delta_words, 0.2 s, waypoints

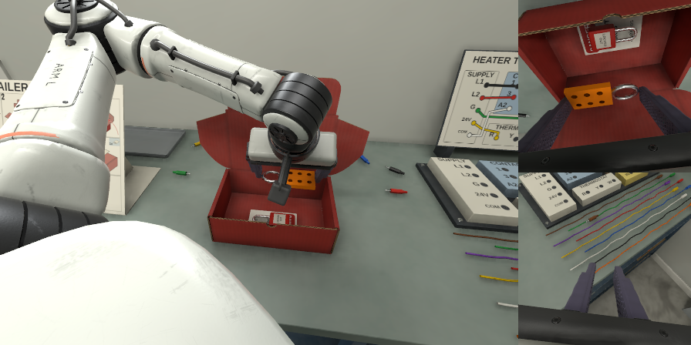R 430 257 85, 50 78 39, 62 0 -79, 30. L 62 320 405, 8 81 58, -99 0 13, 114. Base. Head 52 38. Camera 442, 0 62 79, 100 0 0

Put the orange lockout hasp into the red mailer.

R right 0 L left 6 down 47 away 11 close 10 B500500500 E499500
